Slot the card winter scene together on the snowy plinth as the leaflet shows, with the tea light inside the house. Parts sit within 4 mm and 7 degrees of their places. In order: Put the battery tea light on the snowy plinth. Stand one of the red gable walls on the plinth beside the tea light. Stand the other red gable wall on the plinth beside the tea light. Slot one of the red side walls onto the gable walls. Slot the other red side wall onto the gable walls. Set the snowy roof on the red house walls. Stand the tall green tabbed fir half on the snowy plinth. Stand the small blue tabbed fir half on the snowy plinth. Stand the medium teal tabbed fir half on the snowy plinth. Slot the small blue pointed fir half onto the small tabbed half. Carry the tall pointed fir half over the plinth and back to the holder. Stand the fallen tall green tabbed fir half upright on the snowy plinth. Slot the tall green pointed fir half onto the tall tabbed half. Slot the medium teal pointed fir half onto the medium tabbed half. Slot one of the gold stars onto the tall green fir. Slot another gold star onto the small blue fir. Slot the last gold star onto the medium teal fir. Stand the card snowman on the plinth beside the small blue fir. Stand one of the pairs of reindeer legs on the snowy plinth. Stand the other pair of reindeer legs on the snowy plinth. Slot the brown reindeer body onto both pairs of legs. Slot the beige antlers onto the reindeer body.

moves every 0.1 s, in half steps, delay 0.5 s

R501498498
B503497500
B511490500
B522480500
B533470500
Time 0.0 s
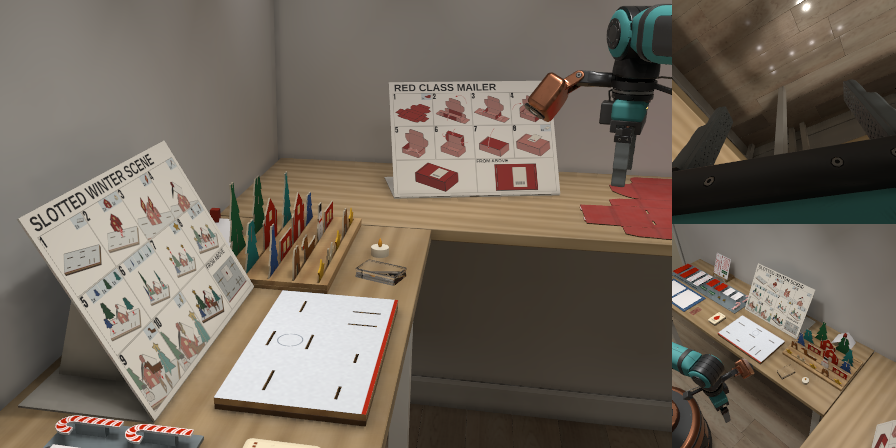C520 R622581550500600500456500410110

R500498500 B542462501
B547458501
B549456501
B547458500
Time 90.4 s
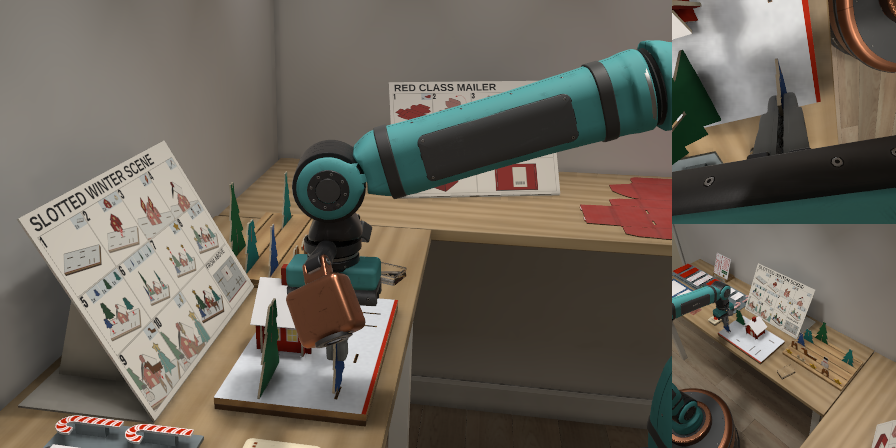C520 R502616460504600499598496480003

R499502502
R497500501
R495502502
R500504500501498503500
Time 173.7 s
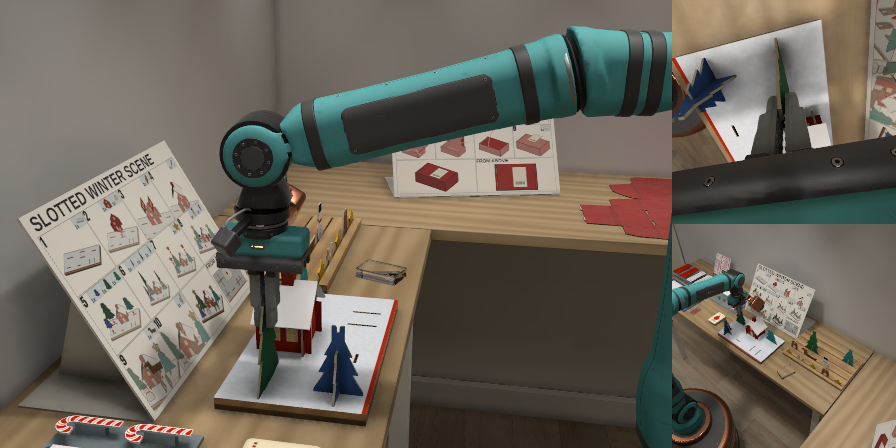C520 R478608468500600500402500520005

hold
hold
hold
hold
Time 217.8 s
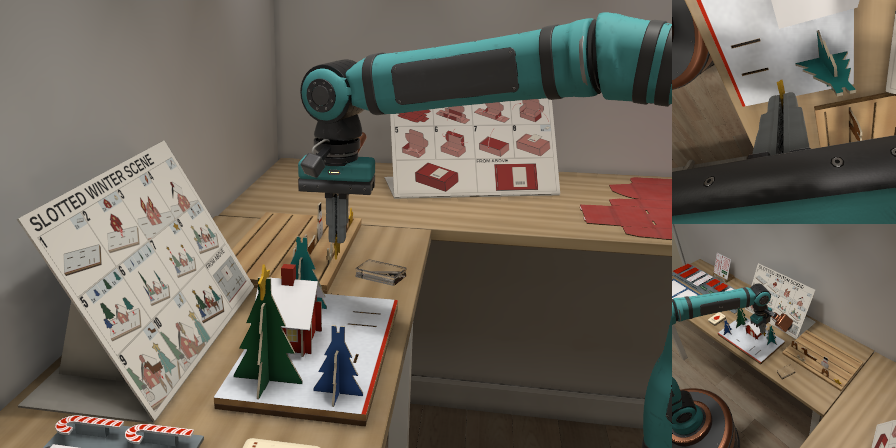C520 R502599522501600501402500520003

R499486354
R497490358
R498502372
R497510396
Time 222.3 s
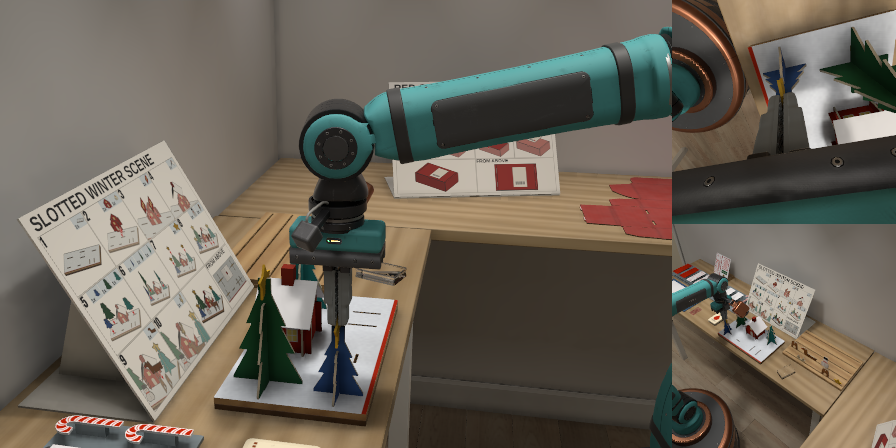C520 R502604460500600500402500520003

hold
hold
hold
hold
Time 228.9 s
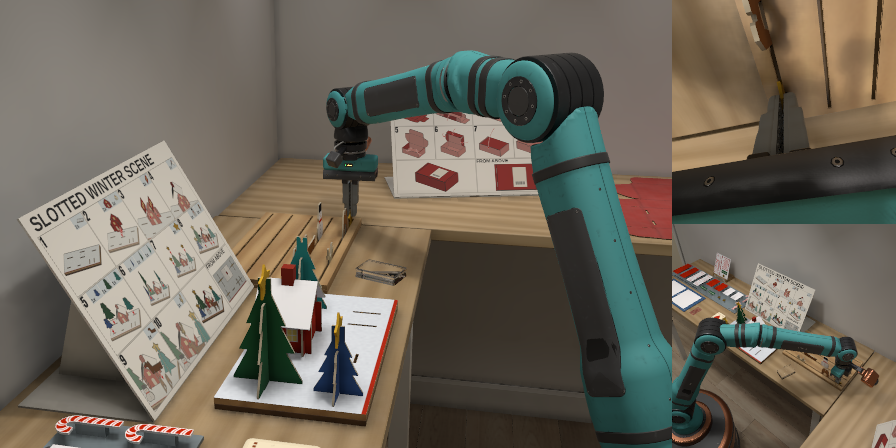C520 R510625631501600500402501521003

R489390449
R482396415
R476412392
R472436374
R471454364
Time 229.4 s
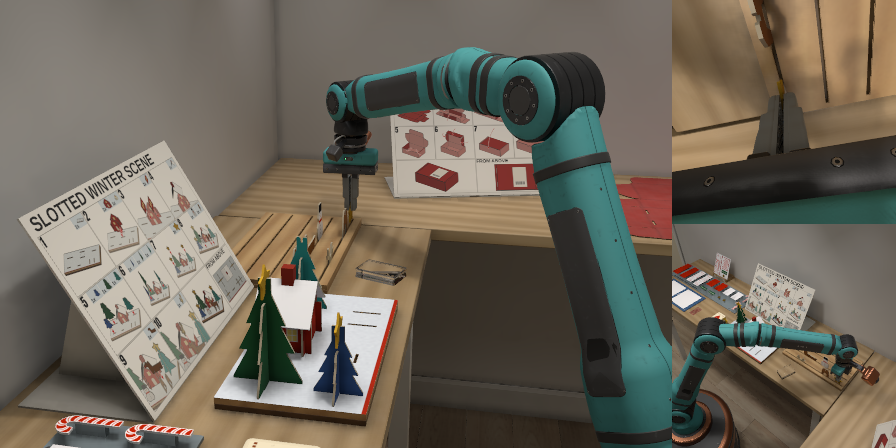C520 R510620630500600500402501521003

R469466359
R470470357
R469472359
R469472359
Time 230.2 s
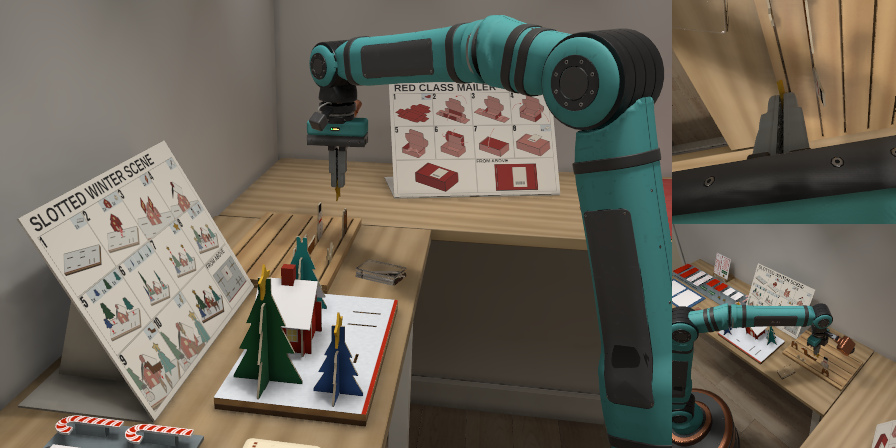C520 R503598594501600500402501521003

R467472358
R468474356
R467476358
R471480360
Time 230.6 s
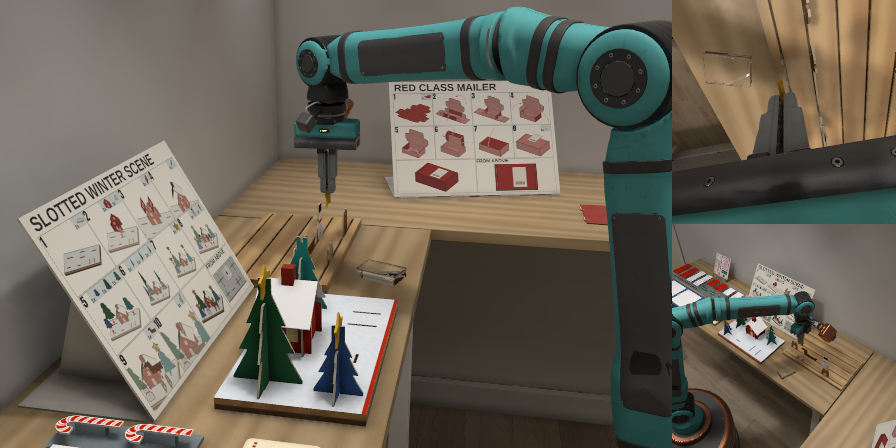C520 R498594571501600500402501521003

R473492377
R478504397
R487508436499500502500
R493504467
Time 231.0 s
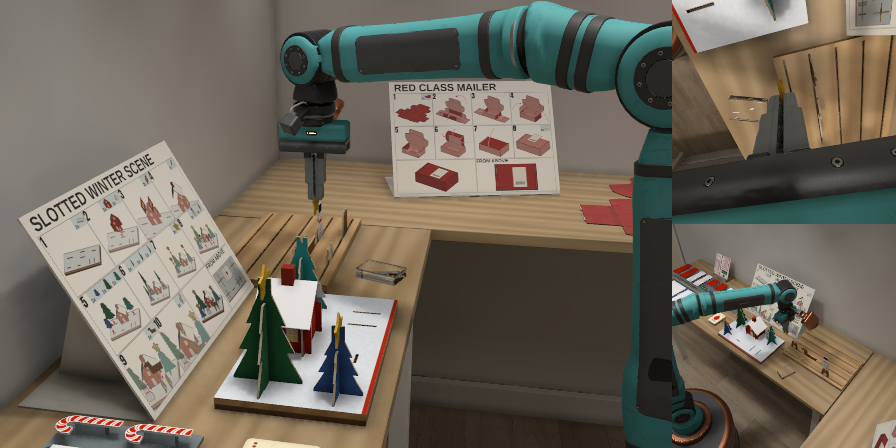C520 R493591550501600500402501521003

hold
hold
hold
hold
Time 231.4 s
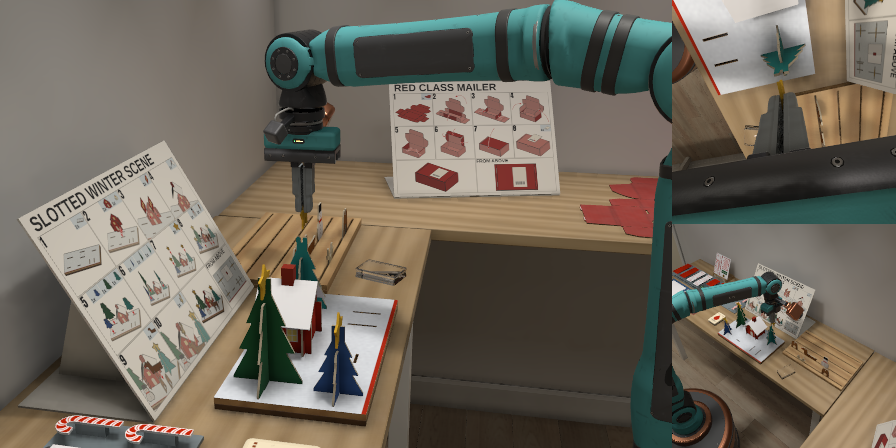C520 R489589527501600500402501520003

hold
R504498502
hold
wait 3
R500506496
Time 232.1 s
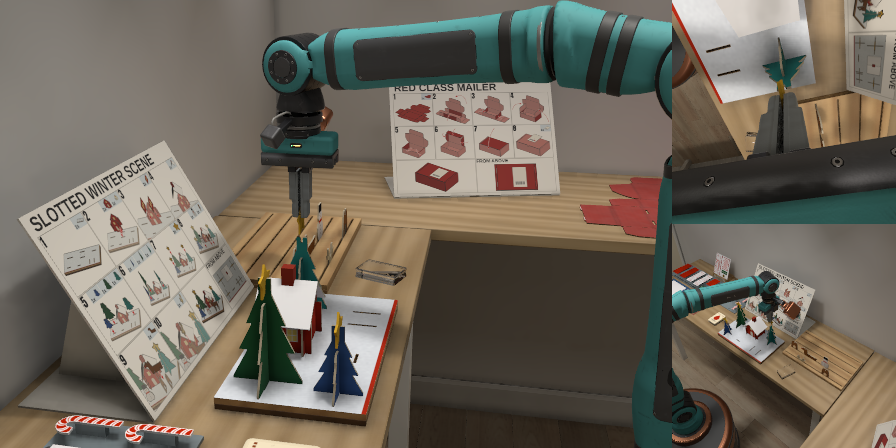C520 R488590525500600500402500520003

R500512496500498500500
R500518496
R501518498
R501522498
R501524498
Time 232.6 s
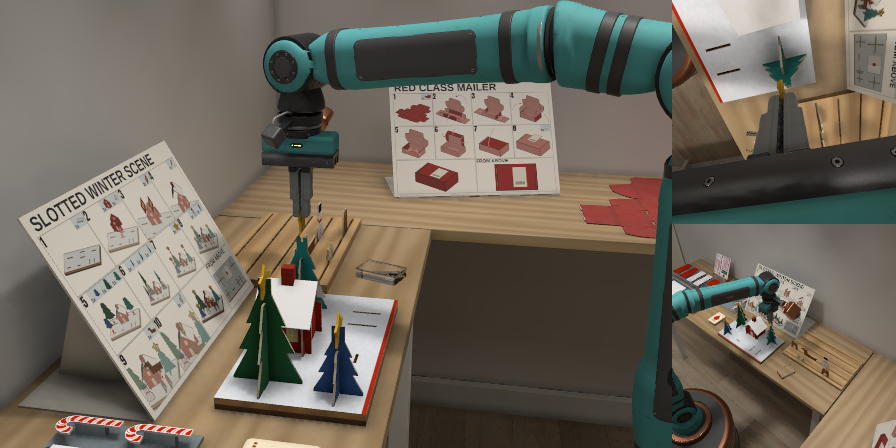C520 R488590525500600500402500521003

R503528499
R503526499
hold
hold
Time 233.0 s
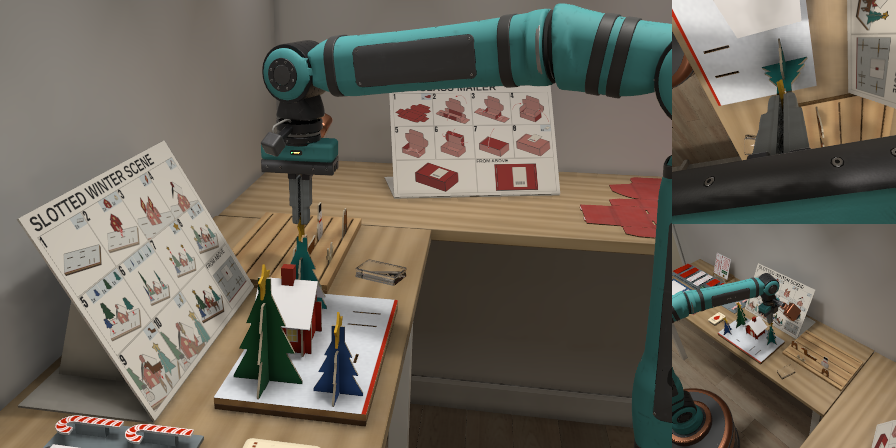C520 R488593525500600500402500520003

R501500498
hold
hold
R502498501500500500520
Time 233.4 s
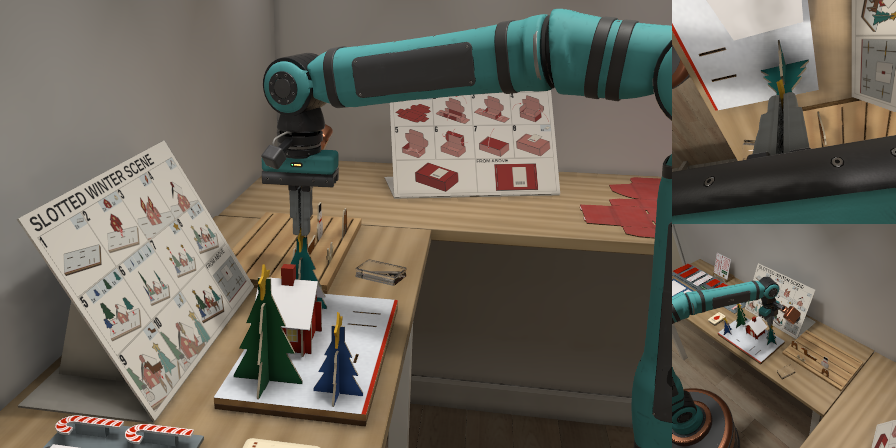C520 R488597525500600500402500520003

hold
hold
R501498498
hold
hold
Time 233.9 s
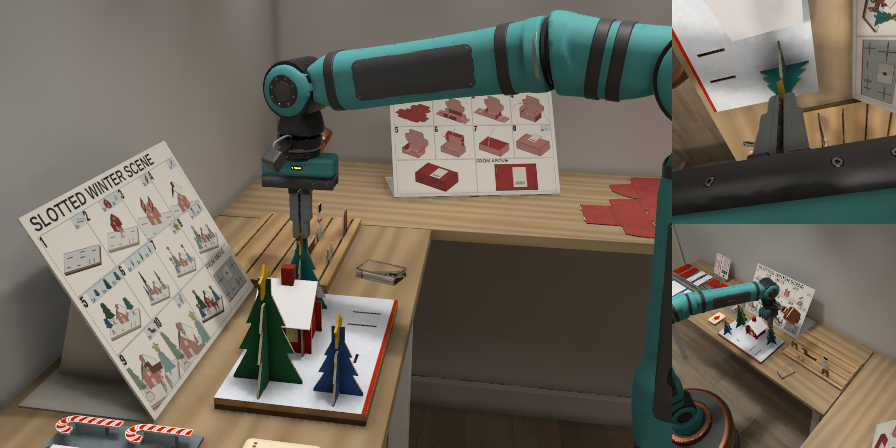C520 R488598525500600500402500520003

hold
hold
hold
hold
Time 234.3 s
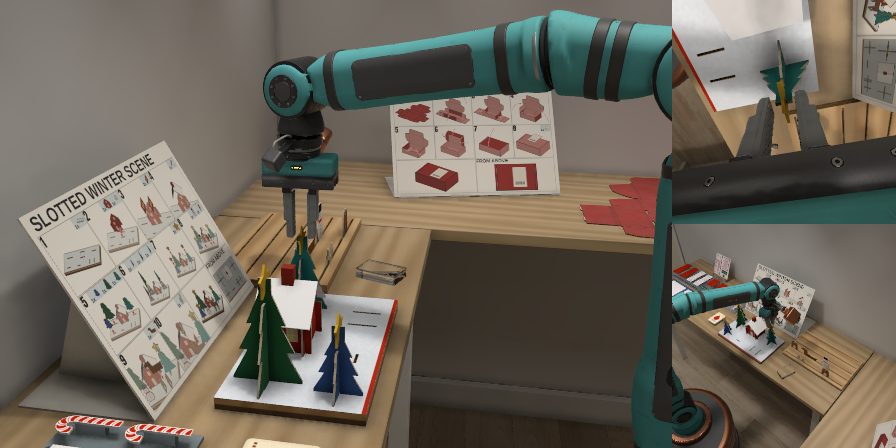C520 R488598525500600500402500520023

hold
hold
R502476508
R504454522
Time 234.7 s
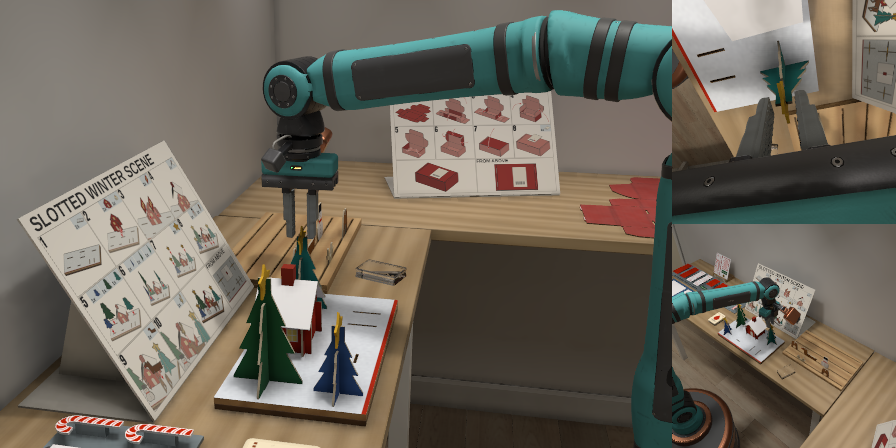C520 R488598525500600500402500520023

R506442556
R510446587
R511466615
R513484627
R513500632
R513510632
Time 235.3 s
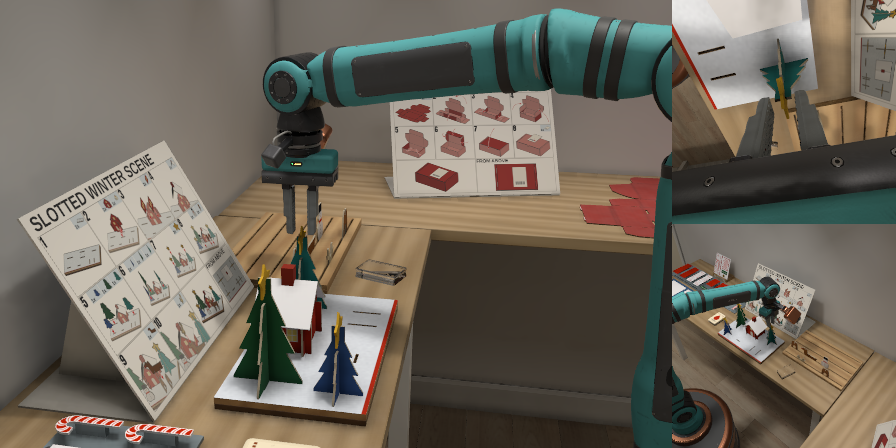C520 R488596526500600500402500520023

R514516630
R512522629
R512524629
R512526629
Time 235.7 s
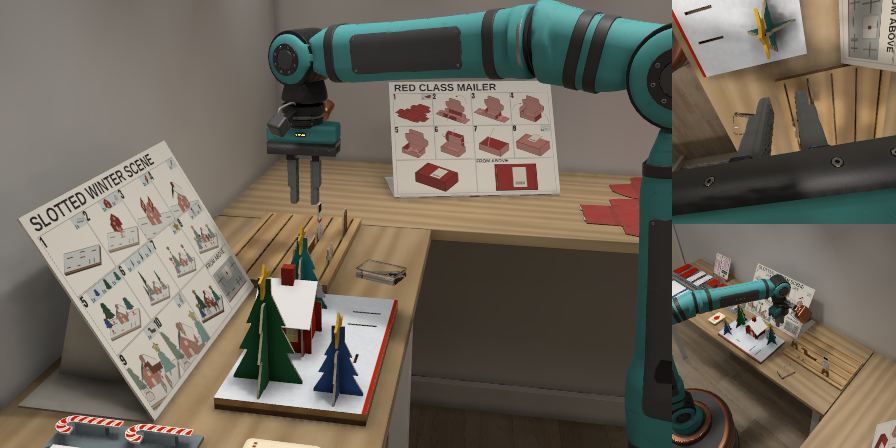C520 R489589542500600500402500520023

R512528629
R513530627
R512536625
R513540620
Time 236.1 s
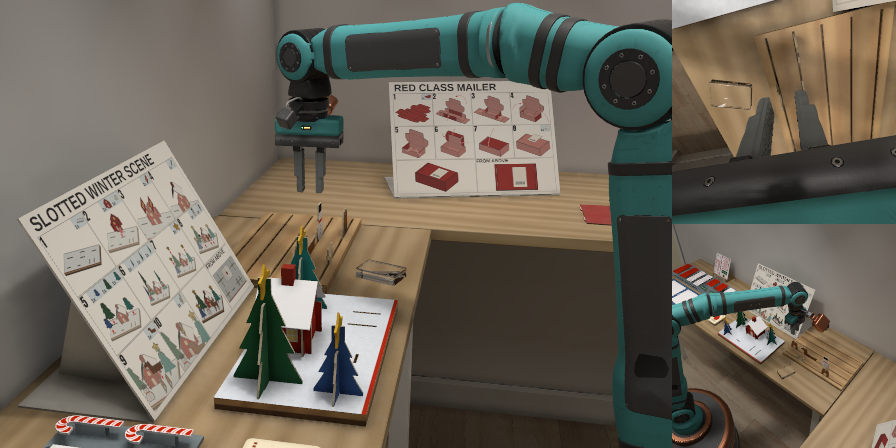C520 R491591564500600499402500520023

R511544601502502501500
R508546577
R506534544
hold
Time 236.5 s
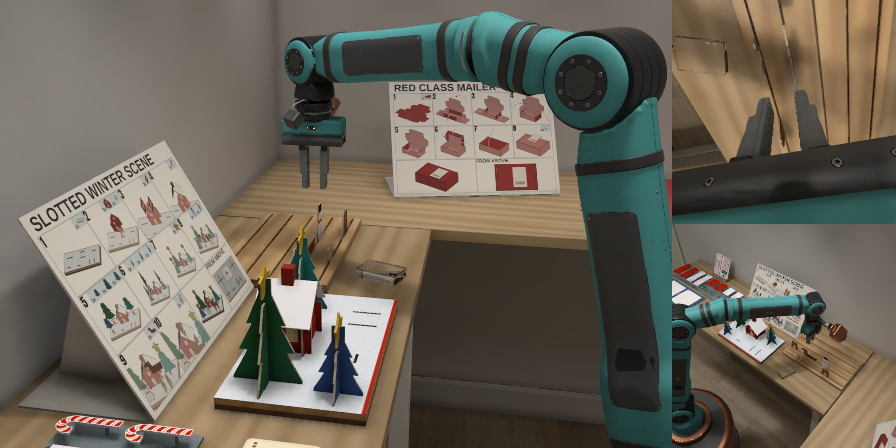C520 R492596586500600499402500520023

hold
hold
hold
hold
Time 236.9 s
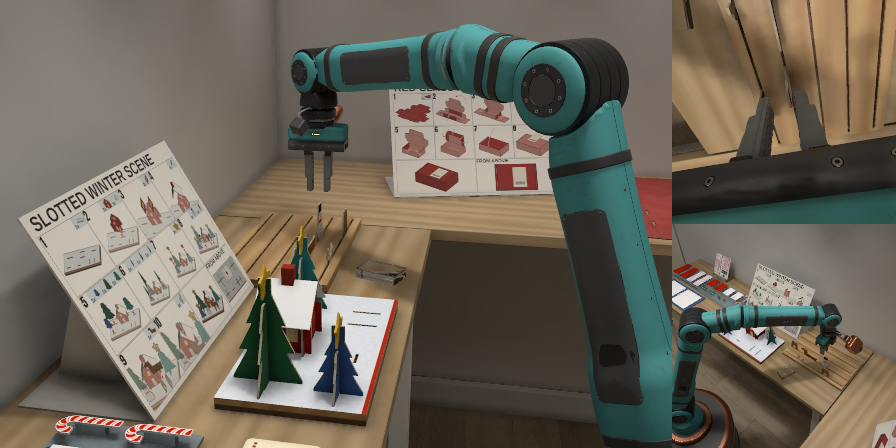C520 R494604605500600499402500520023

R499496497
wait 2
R500522496
R500546496
R499566497
R499564497
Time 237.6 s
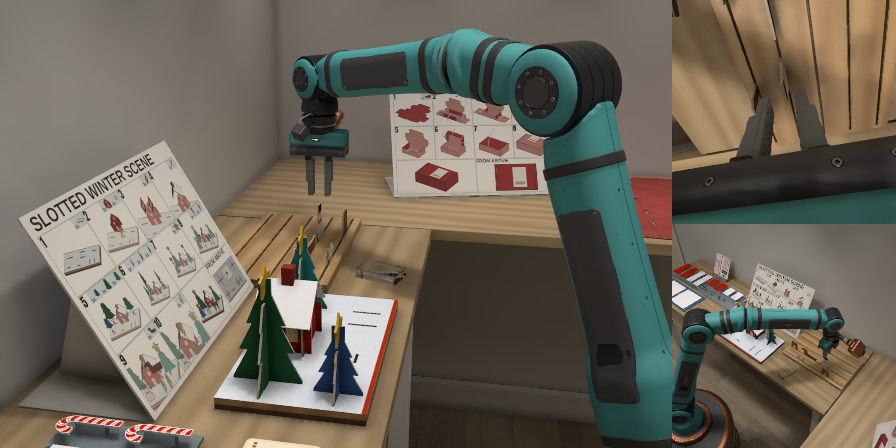C520 R494606607500600500402500520023

R501542498
R502520496
hold
R502498496500500500478
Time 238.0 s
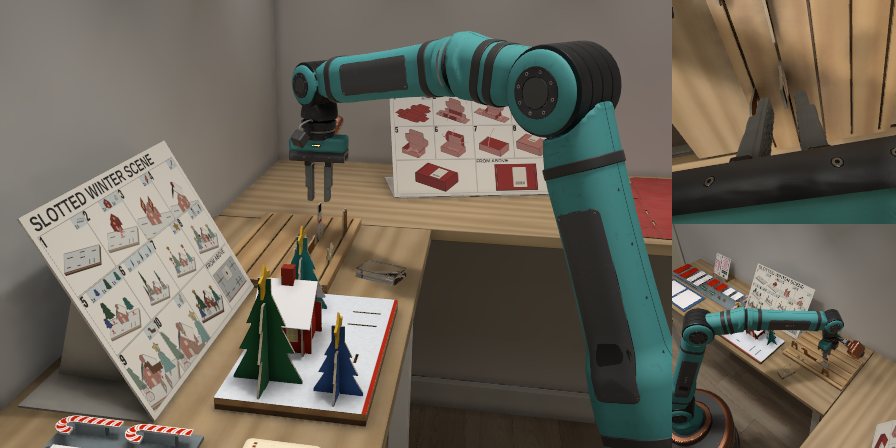C520 R494611607500600500402500520023

hold
hold
hold
hold
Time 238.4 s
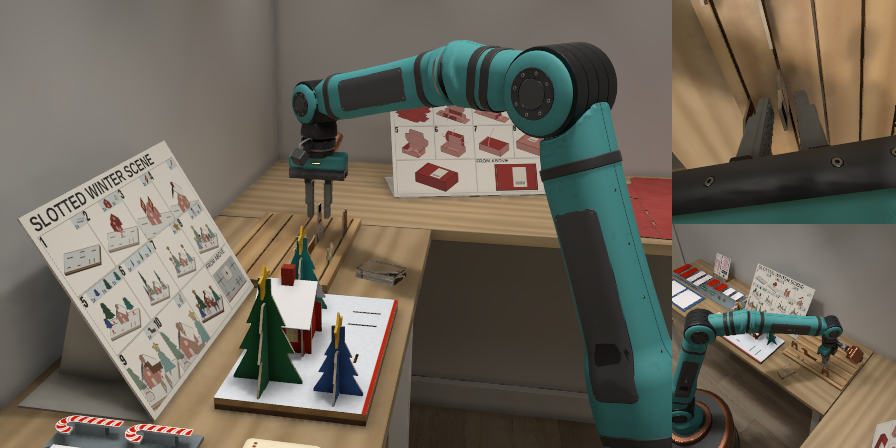C520 R493618607500600500402500520023

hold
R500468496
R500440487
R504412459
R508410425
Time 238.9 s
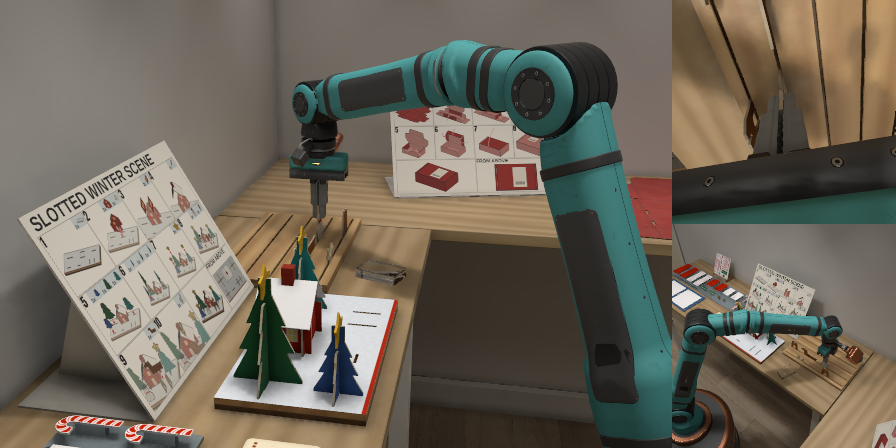C520 R494618607500600500402500520002

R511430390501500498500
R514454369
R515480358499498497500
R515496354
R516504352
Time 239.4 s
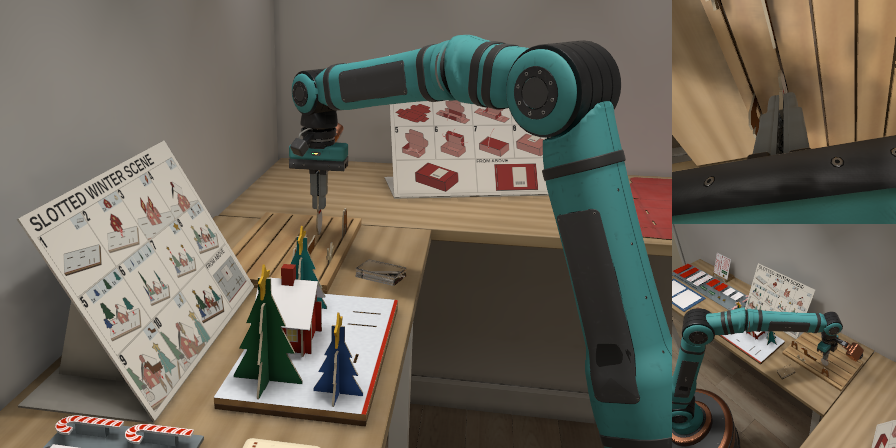C520 R494611605500600500402500521003

R516506352498500499500
R516506352
R517506355
R515508354
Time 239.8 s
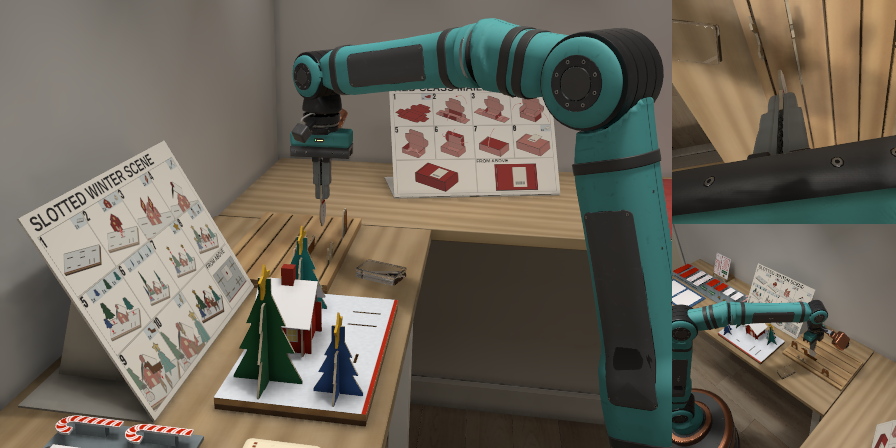C520 R496602586501600501402500520002

R515508354498500499500
R516508352
R518508353
R518508353
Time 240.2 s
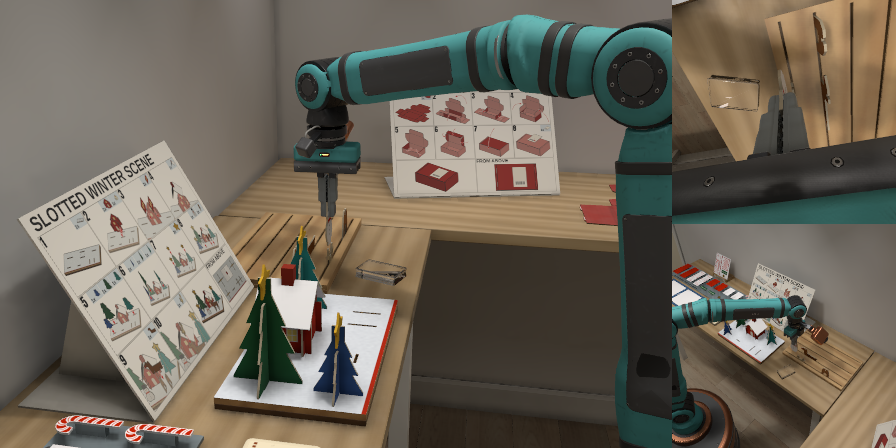C520 R499604562501600500402501520002

R517508355498500499500
R515508354
R515508354
R515510354498500499500
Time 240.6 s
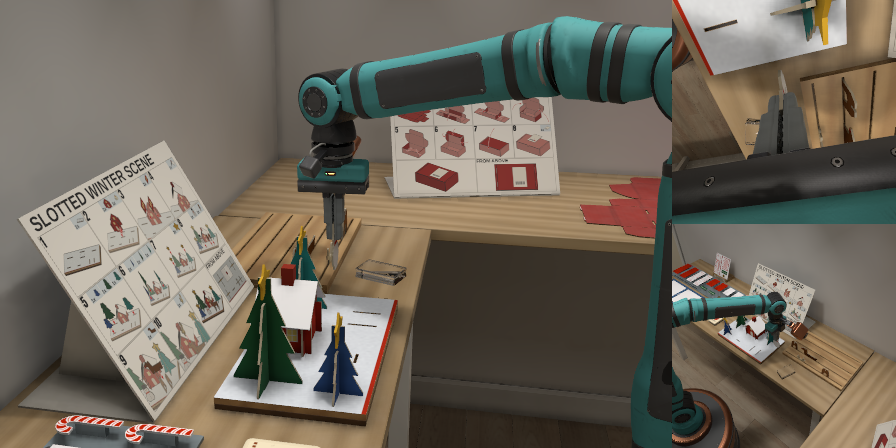C520 R502605538502600500402502520002

R516516356
R515524374
R511528399498500499500
R506522438
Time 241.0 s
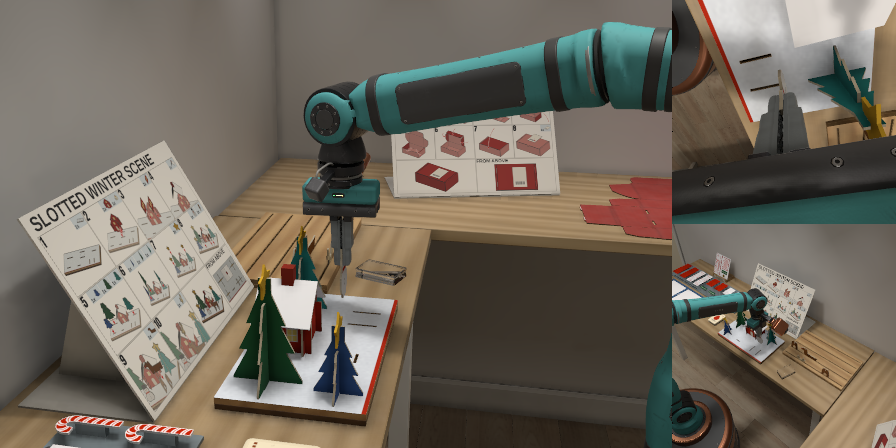C520 R504607517502600500402502520002

R503512470
hold
hold
hold
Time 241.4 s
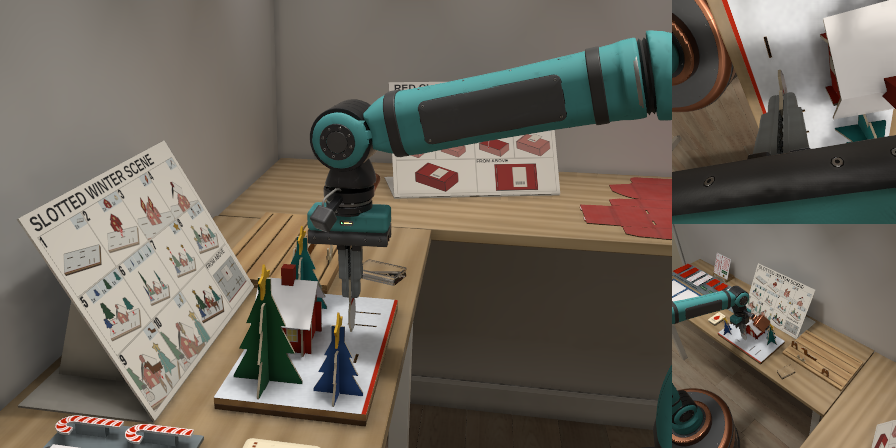C520 R507609493503600500402503520002

hold
hold
hold
R502498501
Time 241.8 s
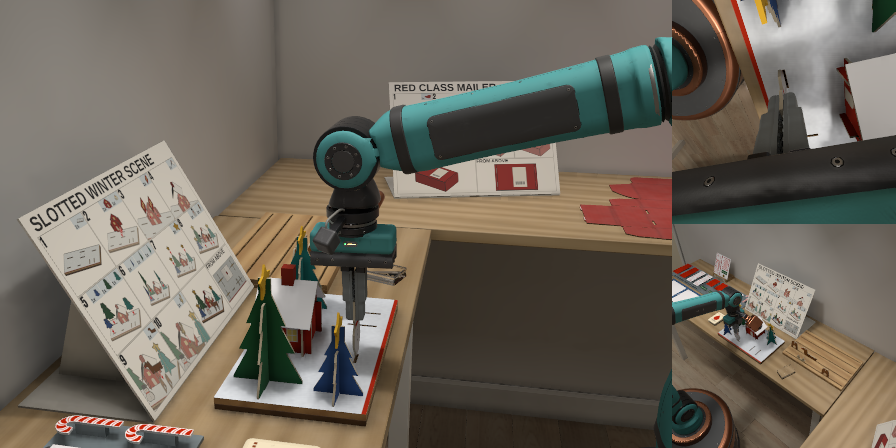C520 R508613482503600499402503520002

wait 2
R503506499
R503512499
R503516499
R501514498
R500508500
R497502501
R495500502
hold
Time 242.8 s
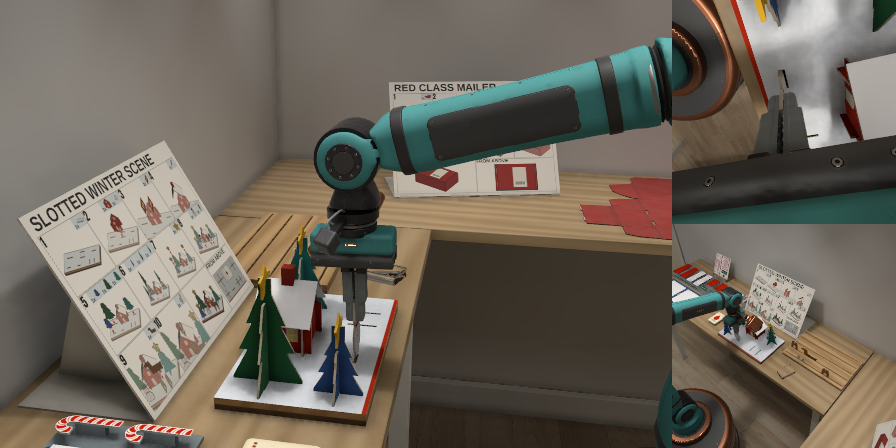C520 R508613483503600499402503520002

R501502498501500503500
R505506498502500505500
R506510497502500508500
R505510498
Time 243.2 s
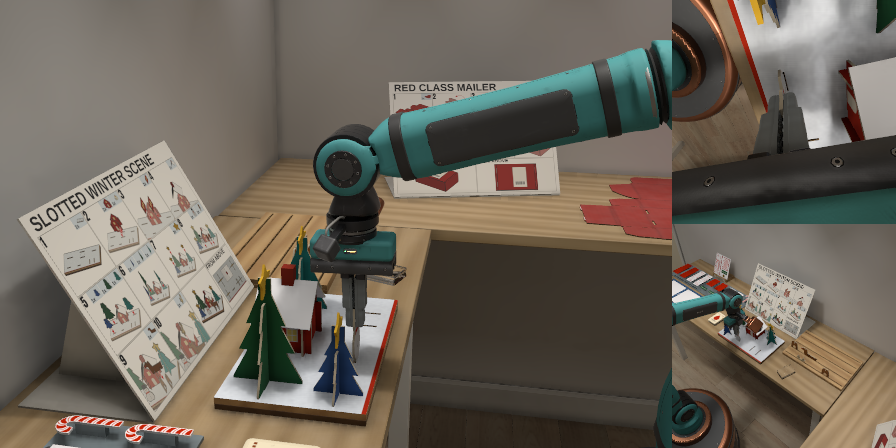C520 R508616483503600499402503520002

R505506498
hold
R503500499499500502500
hold
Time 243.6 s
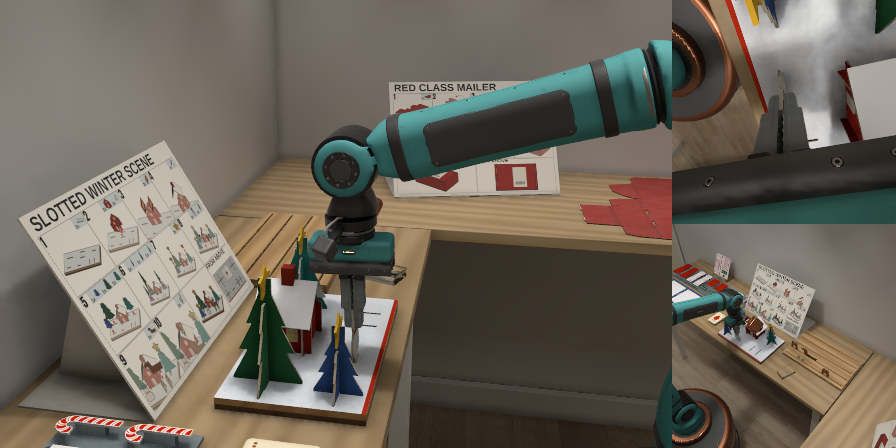C520 R508616483503600499402503520002

hold
hold
R503498499500500500510
R503498499500500500505
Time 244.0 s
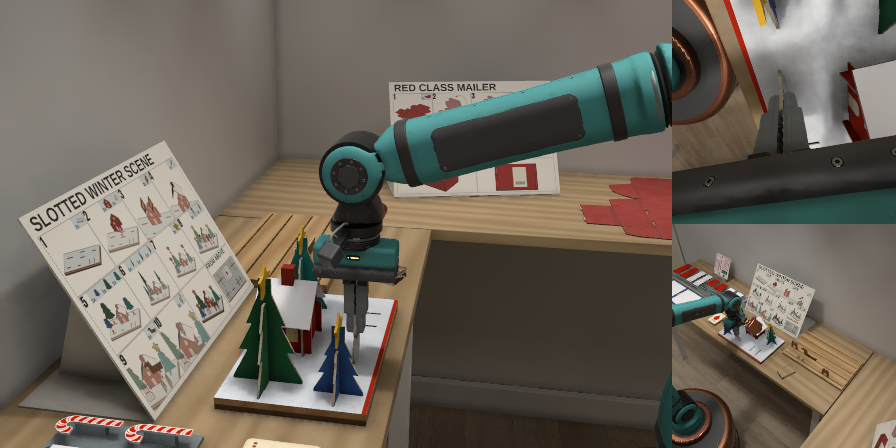C520 R508618483500600500402500520002

hold
hold
R500498500
hold
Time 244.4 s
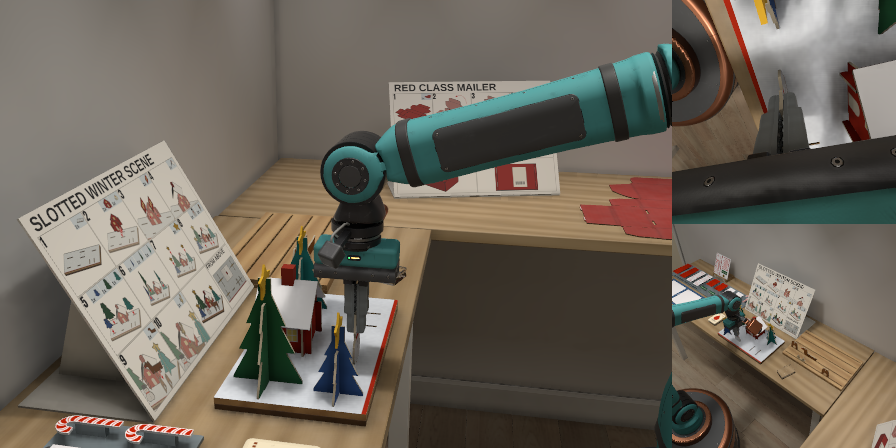C520 R509618483500600500402500520002

hold
hold
hold
R501472503500500500518
R500442509
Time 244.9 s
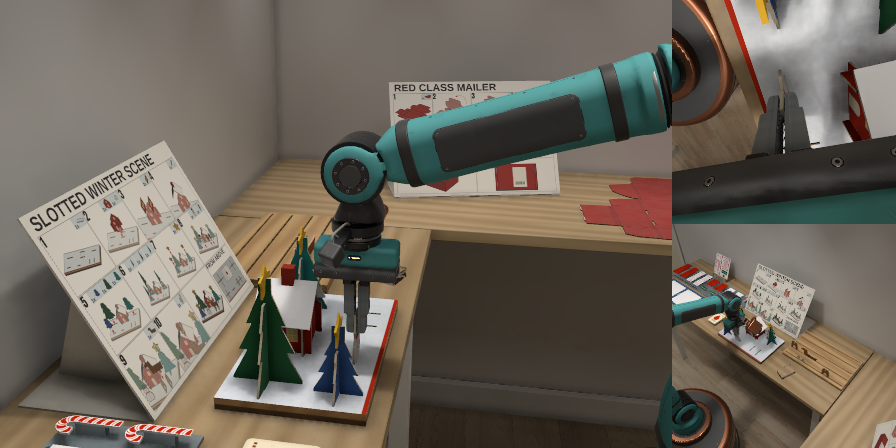C520 R509618482500600500402500520004

R494408524
R489392542
R479394568
R474404591
R468424610
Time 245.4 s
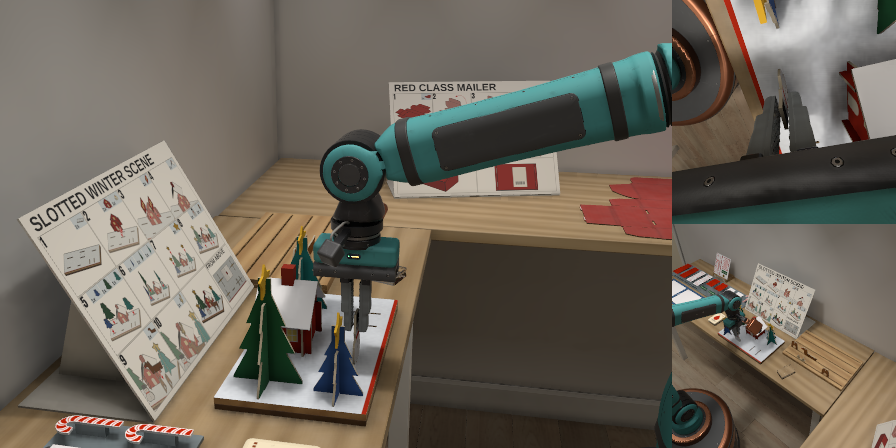C520 R508616483500600500402500520021

R465442620
R461462627
R461474631
R460484633
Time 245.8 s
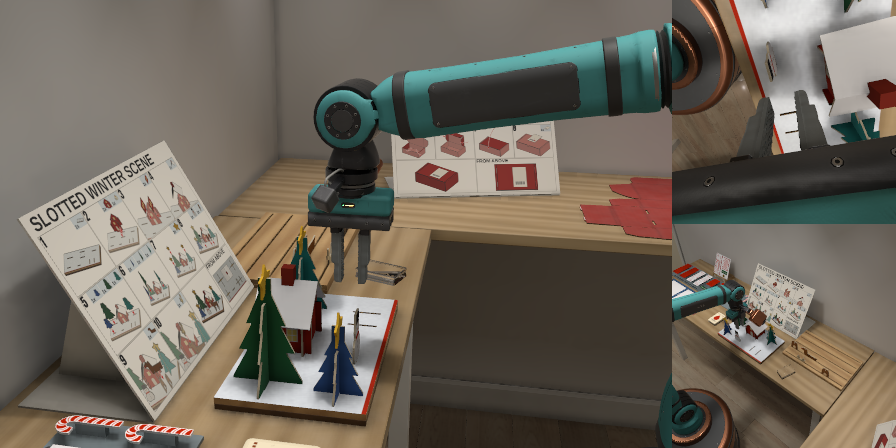C520 R506600490500600500402500520022

R461492636
R460502633
R460512633
R462526630
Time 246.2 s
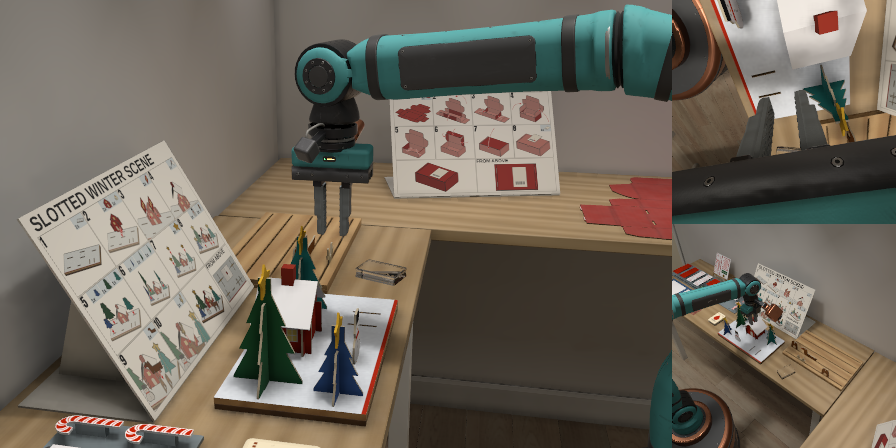C520 R500590510500600499402500520022

R462542625
R467566612
R473586592
R482596563
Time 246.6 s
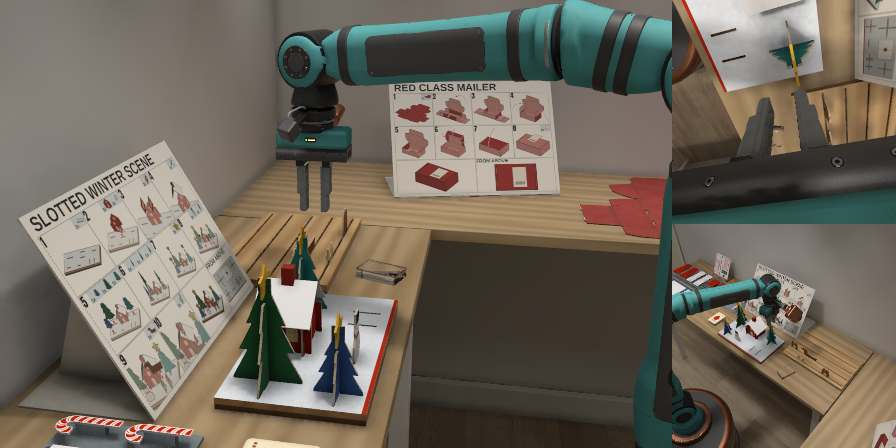C520 R492589532500600499402500520022

R490588536
R497558514
R499528502
R501506498
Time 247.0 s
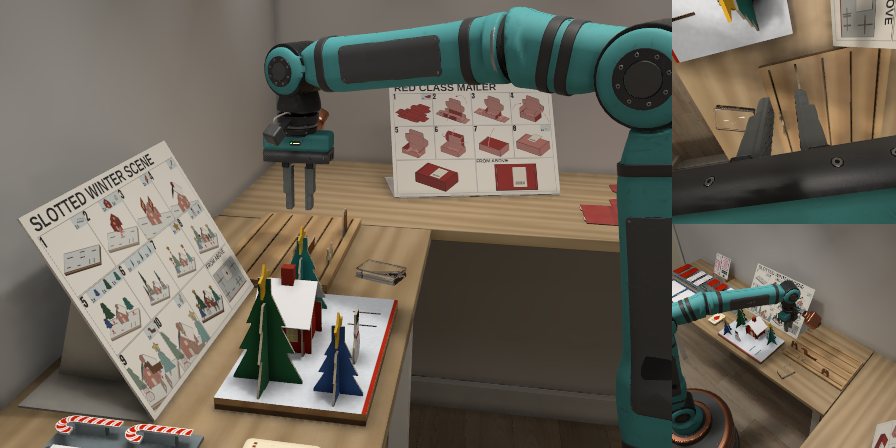C520 R486597552500600499402500520022

hold
hold
hold
hold
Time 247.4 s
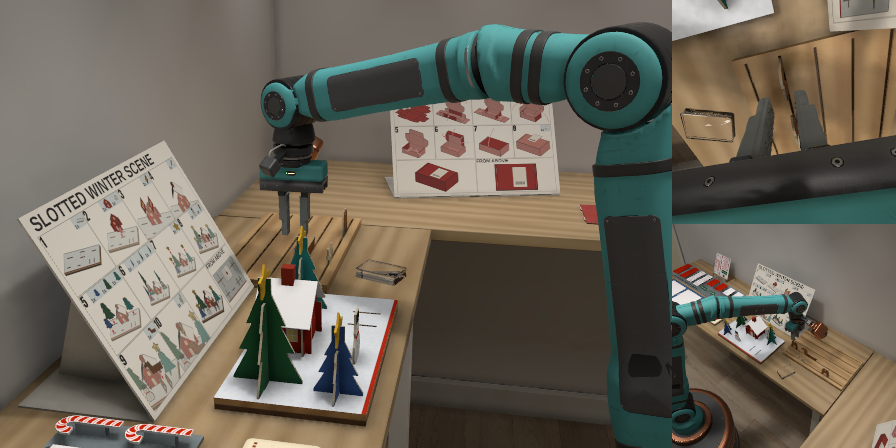C520 R484610559500600499402500520022

hold
R500498496
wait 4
R503522499
R503546499502500501500
